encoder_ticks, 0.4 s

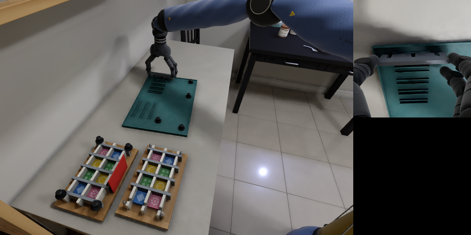R joints 46 106 -128 35 -20 64 -48, -117 -1266 45, 1 0 -100, -35 94 0, 123, tips 0 -74 177, 15 76 178, -15 67 179. Torso joints 622. Base. Camera 598 -643 623, -58 -41 -70, -60 80 3
2567,3251,597,2450,1823,2777,1501,123,0,-74,177,15,76,178,-15,67,179,622,0,0,2048

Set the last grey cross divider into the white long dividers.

2461,3290,715,2514,1800,2761,1493,108,0,-67,178,15,67,179,-15,67,179,622,0,0,2048
